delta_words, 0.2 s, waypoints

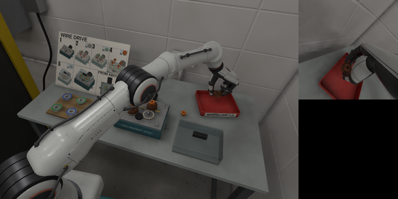R 396 635 749, 0 100 -1, 98 0 22, 41, tips 21 35 177, 34 97 178, 8 98 177, -14 60 79, -31 59 72. Base. Camera 699, 3 68 73, 100 -4 0

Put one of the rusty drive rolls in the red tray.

R left 2 down 13 away 1 close 15t502520496i498488497m500493498r500500499l501500500 B500500500
